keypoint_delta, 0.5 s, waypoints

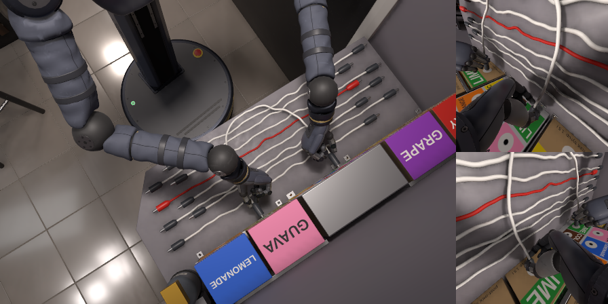R 72 1069 74, 12 66 -74, 67 50 55, 3, tips 15 34 124, 15 60 126, 7 44 74, -10 40 66, -21 39 60. L 289 1070 213, 68 61 -40, 73 -50 47, 6, tips 15 -32 124, 15 -62 125, 7 -44 75, -10 -40 66, -21 -39 59. Camera 1117, 0 98 20, 100 0 0

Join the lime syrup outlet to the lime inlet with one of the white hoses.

R504498495503502501497498497t504531486i506470486m500500497r500500497l501501497 L504497494496502498503497503t500497500i500505500m500500500r500500500l500500500
